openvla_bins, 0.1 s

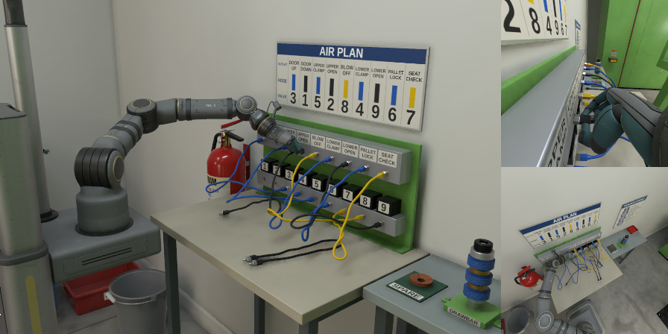R 153 -43 1481, 64 63 44, 35 26 -90, 0, tips 7 30 89, 15 47 93, 5 38 52. Base. Camera 1426, 0 -96 -28

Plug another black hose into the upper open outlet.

127 130 126 128 128 128 0 126 119 134 126 138 136 128 128 129 128 128 128
